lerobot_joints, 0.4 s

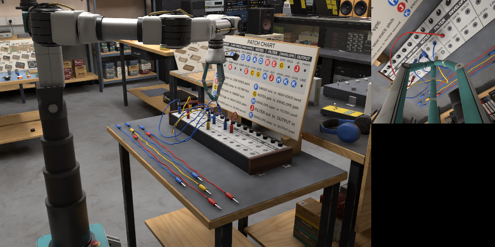R joints 87 30 -90 67 -92 88 13, 634 -126 196, -1 0 -100, -91 -42 1, 0, tips 0 -2 200, 5 4 201, -5 4 201. Torso joints 450. Base. Camera -19 -1448 607, 34 88 -34, 93 -37 -2
{"j1.pos": 87.4, "j2.pos": 29.9, "j3.pos": -89.5, "j4.pos": 67.4, "j5.pos": -91.8, "j6.pos": 88.4, "j7.pos": 12.9, "grip.pos": 0, "thumb_x.pos": 0.0, "thumb_y.pos": -2.3, "thumb_z.pos": 200.1, "index_x.pos": 5.1, "index_y.pos": 3.8, "index_z.pos": 201.0, "middle_x.pos": -5.1, "middle_y.pos": 3.8, "middle_z.pos": 201.2, "t1.pos": 449.7, "forward.pos": 0.0, "left.pos": 0.0, "turn_left.pos": 0.0}

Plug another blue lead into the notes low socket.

{"j1.pos": 89.0, "j2.pos": 31.8, "j3.pos": -89.0, "j4.pos": 70.3, "j5.pos": -91.1, "j6.pos": 90.1, "j7.pos": 13.8, "grip.pos": 9, "thumb_x.pos": 0.0, "thumb_y.pos": 12.3, "thumb_z.pos": 194.0, "index_x.pos": -12.2, "index_y.pos": -7.1, "index_z.pos": 192.7, "middle_x.pos": 13.5, "middle_y.pos": -7.4, "middle_z.pos": 191.5, "t1.pos": 449.7, "forward.pos": 0.1, "left.pos": 0.0, "turn_left.pos": 0.0}
